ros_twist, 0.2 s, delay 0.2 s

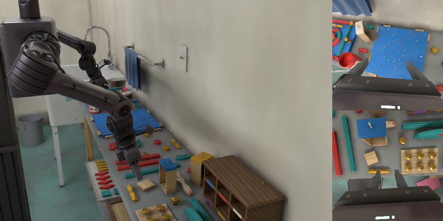R 330 -393 112, 26 1 -97, 2 -100 -1, 40. L 392 342 194, 49 25 -83, 18 -97 -18, 110. Base. Camera 45 -1384 719, 35 87 -34, 93 -37 0

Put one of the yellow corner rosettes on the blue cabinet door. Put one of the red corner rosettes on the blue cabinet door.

right_twist: {linear: {x: 0.080, y: 0.144, z: -0.025}, angular: {x: -0.04, y: 0.18, z: 0.74}}
right_gripper: {position: 0.043}
left_twist: {linear: {x: 0.069, y: -0.109, z: -0.077}, angular: {x: -0.49, y: 0.21, z: 0.09}}
left_gripper: {position: 0.070}
cmd_vel: {linear: {x: 0.000, y: 0.000}, angular: {z: 0.00}}
